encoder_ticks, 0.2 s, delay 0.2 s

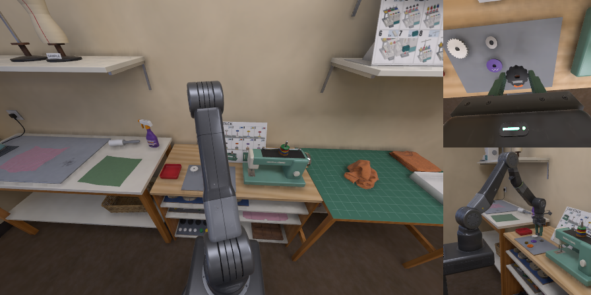R joints -16 49 85 0 45 16, 573 82 106, 0 0 -100, 1 -100 0, 49. Torso joints 482. Base. Camera -82 6 776, 79 5 -62, 7 -100 0
1862,2611,3020,2046,2562,2229,49,482,0,0,2048

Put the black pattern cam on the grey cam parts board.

1863,2706,3020,2046,2464,2229,44,482,0,0,2048
